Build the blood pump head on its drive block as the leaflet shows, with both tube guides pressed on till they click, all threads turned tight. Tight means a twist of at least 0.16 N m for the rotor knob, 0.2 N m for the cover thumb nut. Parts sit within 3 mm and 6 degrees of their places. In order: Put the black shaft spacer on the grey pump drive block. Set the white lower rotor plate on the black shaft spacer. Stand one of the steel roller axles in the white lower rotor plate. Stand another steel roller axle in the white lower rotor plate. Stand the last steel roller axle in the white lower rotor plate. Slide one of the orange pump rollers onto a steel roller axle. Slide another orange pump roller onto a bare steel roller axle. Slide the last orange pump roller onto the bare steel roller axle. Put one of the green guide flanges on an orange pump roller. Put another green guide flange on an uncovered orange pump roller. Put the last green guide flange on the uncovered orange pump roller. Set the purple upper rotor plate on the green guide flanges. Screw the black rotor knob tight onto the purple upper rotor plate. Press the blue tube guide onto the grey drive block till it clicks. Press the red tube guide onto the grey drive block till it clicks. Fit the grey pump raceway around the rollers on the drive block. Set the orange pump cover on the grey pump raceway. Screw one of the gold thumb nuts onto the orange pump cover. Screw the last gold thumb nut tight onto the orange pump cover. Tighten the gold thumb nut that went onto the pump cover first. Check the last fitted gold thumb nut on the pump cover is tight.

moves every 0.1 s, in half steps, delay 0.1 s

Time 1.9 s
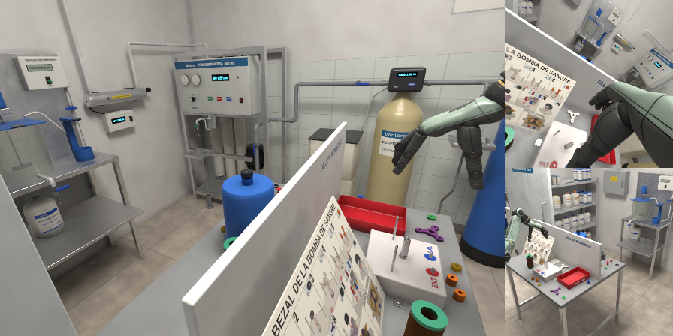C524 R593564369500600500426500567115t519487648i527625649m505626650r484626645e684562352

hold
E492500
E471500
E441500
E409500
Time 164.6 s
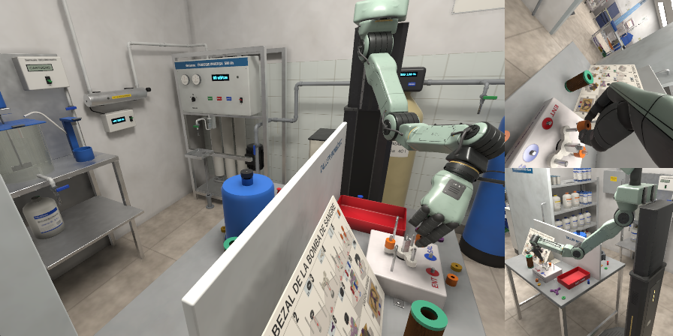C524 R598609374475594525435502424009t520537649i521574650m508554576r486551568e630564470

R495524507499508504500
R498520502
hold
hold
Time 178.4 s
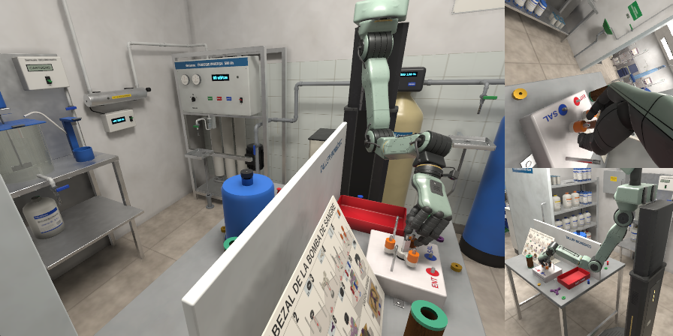C524 R605619389464593502488498401019t519530648i520583650m508553588r487548579e629587501

hold
hold
hold
Rt500498501i499503501
Rt500487503i499515503
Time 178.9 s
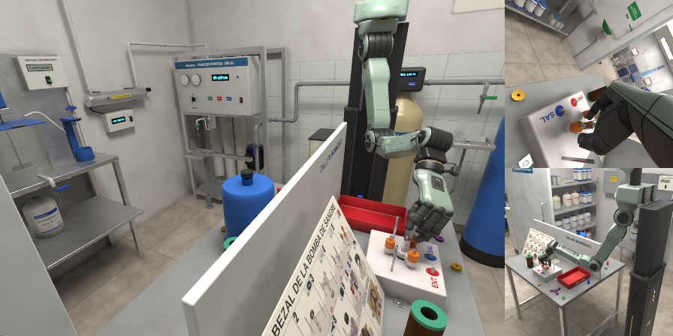C524 R605617389464593502488498401019t519530648i520583650m508552589r487548579e629587501

Rt500472502i499529501
Rt500464499i500534498
Rt500470496i500527496
Ri501514497
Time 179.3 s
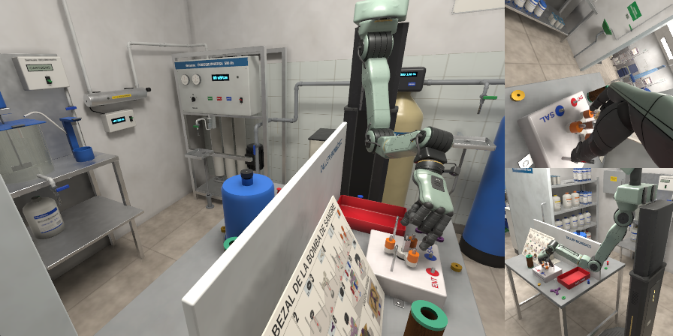C524 R605617389464593502488498401068t519498650i519617651m508552589r487548579e629587501

hold
hold
hold
R494480499t500504501i500499500
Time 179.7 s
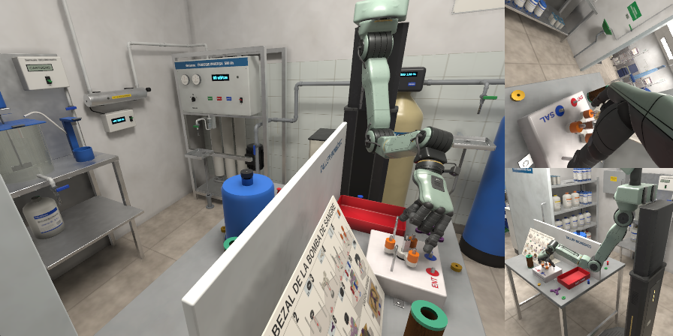C524 R605617389464593502488498401083t519487647i520625648m508552589r487548579e629587501

R485460494502502500500t500509501i499496501
R464450488504504500500t500512501i499493501
R441448483508508499500t501512500i500491501
R425444481510510499500t500511500i500490500
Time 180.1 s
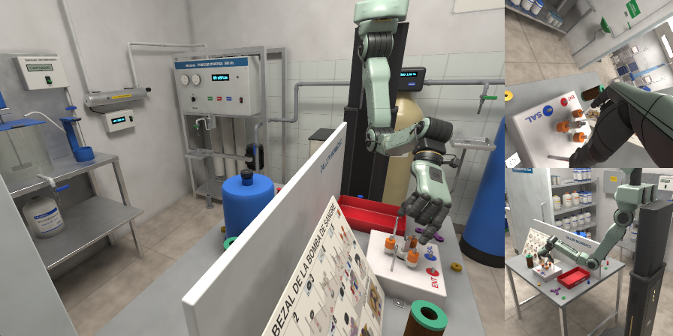C524 R600608387464593505486500401069t519497648i519619650m508552589r487548579e628584496

R417440482510510499500t500511500i500490500
R416438486508510497500t500510498i500490500
R414436489507510495500t500510491i500490498
R414436493507510495500t501511484i500490493
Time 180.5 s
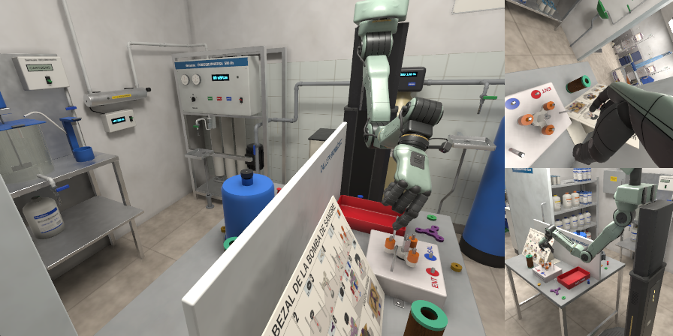C524 R581595384467593515478507403049t520511647i519605650m508552589r487548579e620575484

R415434496505510495500t502509483i501490487
R417434500503508494500t502507489i502491484
R420432504503506492500t501506495i502491488
R420430508503506492500t501506498i500499502
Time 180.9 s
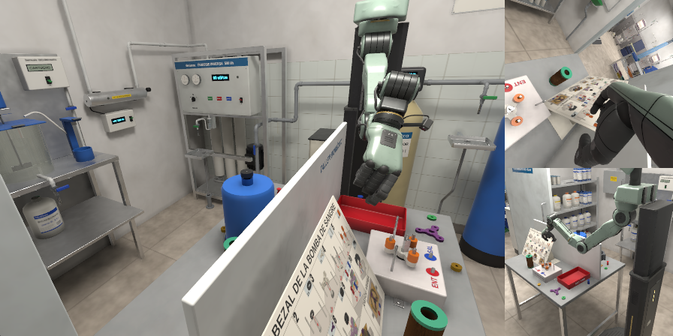C524 R563580384473594520472513405030t522523630i521591634m508552589r487548579e608564474

R419430512501506492500t501516496i501489501m500500497r500500498
R418432518499504490500t500499500i501499497m499500500r500500501
R416436525498504486500t500497501i501501494m500500501r500500501
R416446535498502484500i500504497m500500502
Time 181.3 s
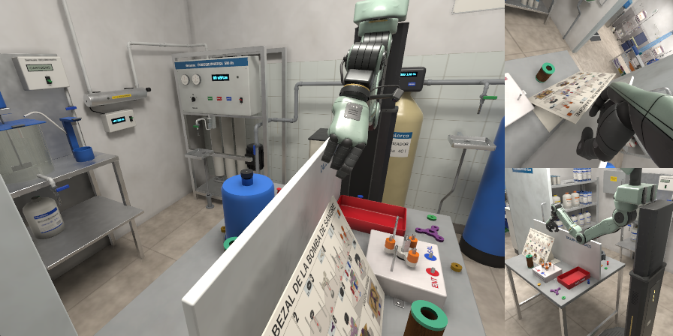C524 R545565387482596522470516406018t522531628i522584632m508552588r487548579e595552469

R415460547498500484500i500500499
R417480561498500482500t500499500i500498500
R422498570498498480500
R431518577495498478500
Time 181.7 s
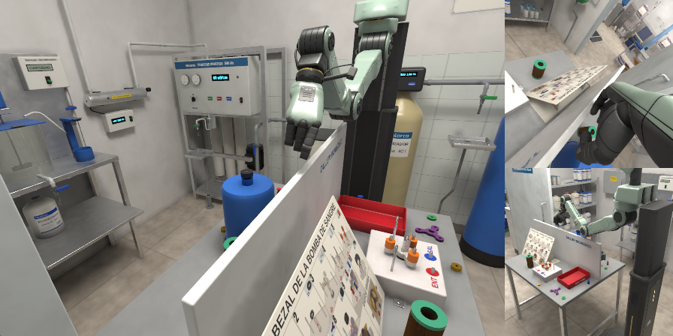C524 R527558399495598521472518406023t522527629i522586630m508552590r487548580e579543473

R440530582495496478500
R452542587496494480500
R463548587494494483500
R475552588492494485500
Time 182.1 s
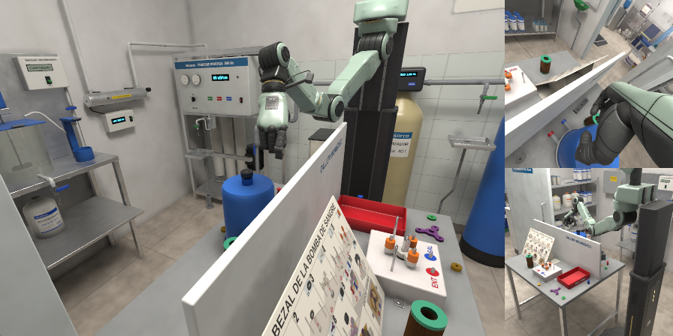C524 R515566417509598517479518404024t522527629i522586630m508552590r487548580e567546485

R485556589490494487500
R495560589491492489500
R503560588489492493500
R511562585489492495500
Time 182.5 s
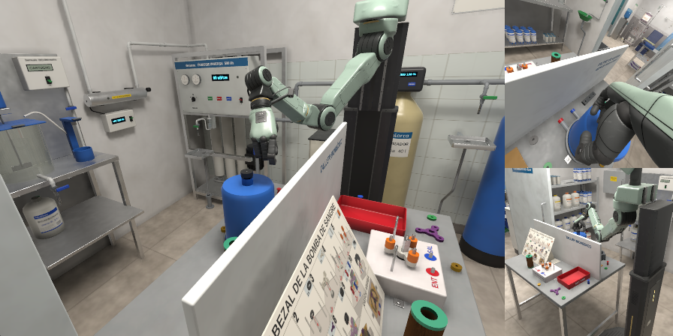C524 R513578437517598510486512402024t522527629i522586630m508552590r487548580e565558501

R514564583492492497500
R518564580492492499500
R522566580494490501500
R524566580494490503500
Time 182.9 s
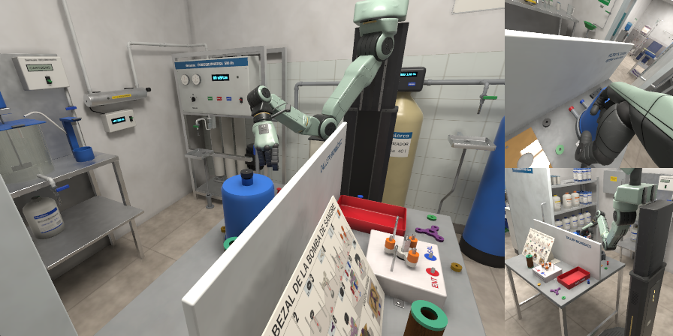C524 R516593455517598503492504400024t522527629i522586630m508552590r487548580e572572516

R526568577495492505500
R526570575497492504500
R527570573499490506500
R529568571499490506500
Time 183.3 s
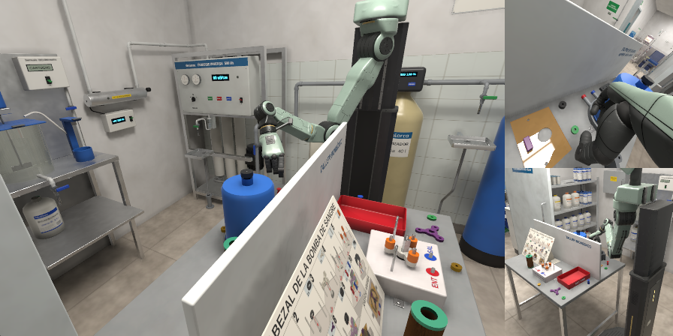C524 R522608472513599500499500400024t522527629i522586630m508552590r487548580e583583528

R533570570499492506500
R535570570501492508500
R539570570501490508500
R543568567501490508500
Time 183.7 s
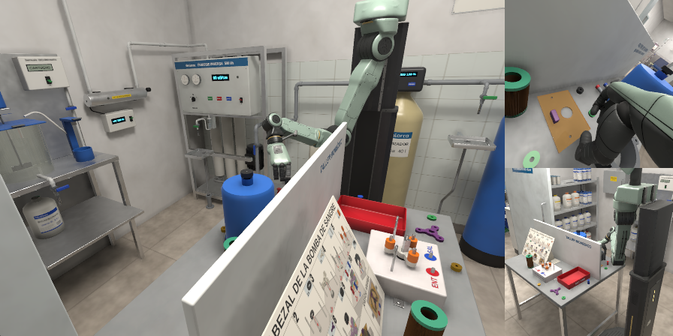C524 R529624488507600499506499400024t522527629i522586630m508552590r487548580e596590537

R544568563501490508500
R541564555501492508500
R538558546503494506500
R528548529502494504500
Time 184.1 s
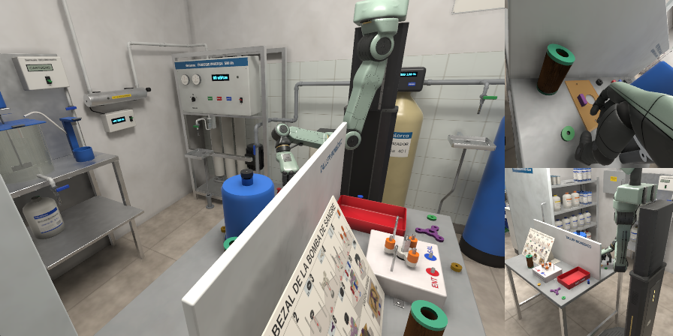C524 R538639502501600499513499401024t522527629i522586630m508552590r487548580e611595542

R516540514
R507522505
R500506502
hold
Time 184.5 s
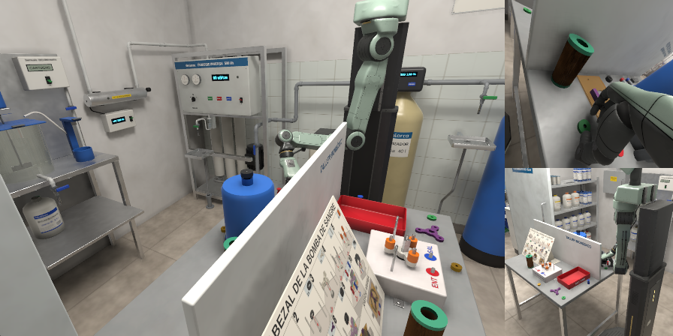C524 R541646505500600500515500401024t522527629i522586630m508552590r487548580e617596544

hold
R500510500
R500522500
R500526500
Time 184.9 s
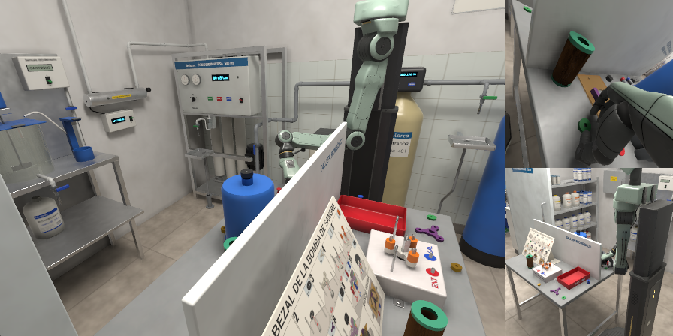C524 R541647505500600500515500401024t522527629i522586630m508552590r487548580e616596544

R500522500
R500512502
R502506502
hold
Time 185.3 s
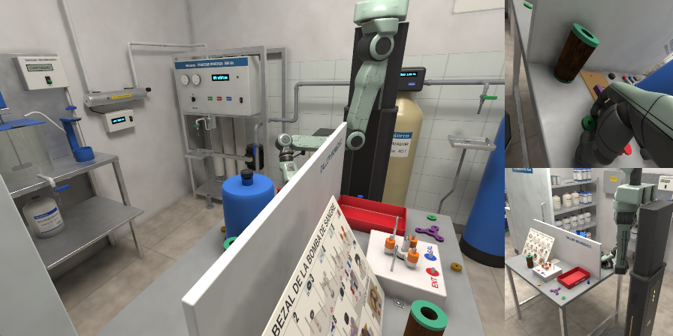C524 R541650505500600500515500401024t522527629i522586629m508552590r487548580e617596544

hold
Rt500503500i500498501
Rt500505500i500496501
hold
Ri500496501
Rt500502500i500496501
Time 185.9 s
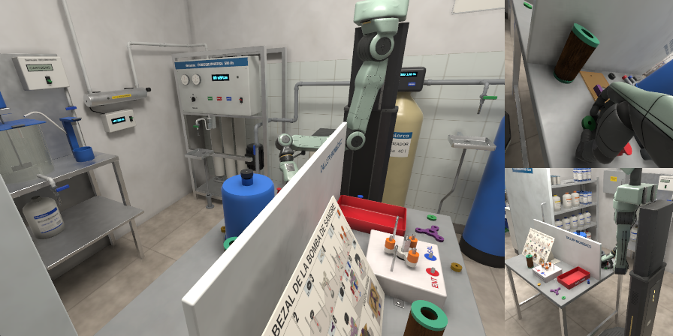C524 R541650505500600500515500401018t522530628i523582629m508552590r487548580e617596544

hold
Rt500502500i500496501
Rt500498500i500501501
Rt500501499i500499500m500500499r500500499
Rt500502499i500499500m500499496r500500496
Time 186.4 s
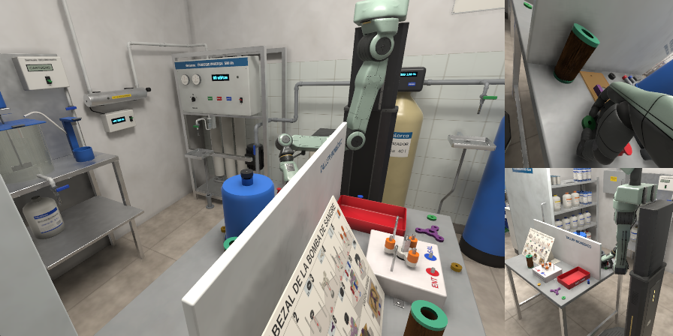C524 R541650505500600500515500401015t522531628i523579629m508552590r487548580e617596544

hold
Rt500502500i500497500m500500496r500500496
Rt500502500m500500496r500500497
Rm500500496r500500497
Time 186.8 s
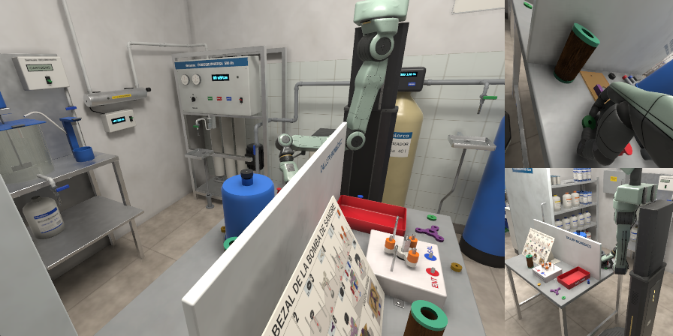C524 R541651505500600500515500401013t522533628i523579629m508552585r487548575e617596544

Rm500500496r500501497
R500496500m500500496r500501497
R500480500
R495462493t500503499i500496499m500501498r500501498
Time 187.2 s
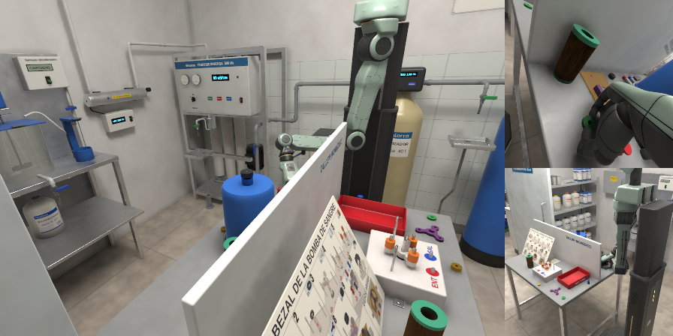C524 R541650505500600500515500401013t522534628i523578630m508552580r487549571e617596544

R489446477498502496500
R483436460495502493500
R477432444495502491500
R473428433494504487500
